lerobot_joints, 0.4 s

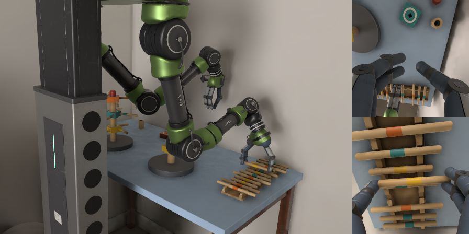R joints 7 10 102 -40 -100 -111, 518 -343 57, 0 0 -100, -5 100 0, 98, tips 0 -57 146, 12 60 147, -12 57 147. L joints -30 36 96 -16 -102 -158, 584 -49 242, -12 0 -99, 99 -2 -12, 16, tips 0 17 145, 12 -16 147, -12 -16 147. Torso joints 591. Base. Camera -634 -940 582, 71 65 -26, 69 -73 4
{"right_j1.pos": 6.6, "right_j2.pos": 10.0, "right_j3.pos": 101.7, "right_j4.pos": -40.2, "right_j5.pos": -100.4, "right_j6.pos": -111.2, "right_grip.pos": 77, "right_thumb_x.pos": 0.0, "right_thumb_y.pos": -56.5, "right_thumb_z.pos": 146.5, "right_index_x.pos": 11.5, "right_index_y.pos": 59.8, "right_index_z.pos": 147.3, "right_middle_x.pos": -11.5, "right_middle_y.pos": 56.5, "right_middle_z.pos": 147.5, "left_j1.pos": -30.3, "left_j2.pos": 35.9, "left_j3.pos": 96.2, "left_j4.pos": -15.6, "left_j5.pos": -101.9, "left_j6.pos": -158.2, "left_grip.pos": 13, "left_thumb_x.pos": 0.0, "left_thumb_y.pos": 17.2, "left_thumb_z.pos": 145.5, "left_index_x.pos": 11.5, "left_index_y.pos": -15.7, "left_index_z.pos": 146.7, "left_middle_x.pos": -11.5, "left_middle_y.pos": -16.1, "left_middle_z.pos": 146.9, "t1.pos": 591.4, "forward.pos": 0.0, "left.pos": 0.0, "turn_left.pos": 0.0}

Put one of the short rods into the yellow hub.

{"right_j1.pos": 7.2, "right_j2.pos": 13.4, "right_j3.pos": 97.3, "right_j4.pos": -39.9, "right_j5.pos": -99.3, "right_j6.pos": -111.0, "right_grip.pos": 64, "right_thumb_x.pos": 0.0, "right_thumb_y.pos": -51.7, "right_thumb_z.pos": 147.2, "right_index_x.pos": 11.5, "right_index_y.pos": 54.6, "right_index_z.pos": 148.0, "right_middle_x.pos": -11.5, "right_middle_y.pos": 54.0, "right_middle_z.pos": 147.7, "left_j1.pos": -30.3, "left_j2.pos": 35.9, "left_j3.pos": 96.1, "left_j4.pos": -15.6, "left_j5.pos": -101.9, "left_j6.pos": -158.2, "left_grip.pos": 12, "left_thumb_x.pos": 0.0, "left_thumb_y.pos": 17.2, "left_thumb_z.pos": 146.0, "left_index_x.pos": 11.5, "left_index_y.pos": -16.2, "left_index_z.pos": 146.4, "left_middle_x.pos": -11.5, "left_middle_y.pos": -16.0, "left_middle_z.pos": 146.9, "t1.pos": 591.4, "forward.pos": 0.3, "left.pos": -0.3, "turn_left.pos": 0.0}
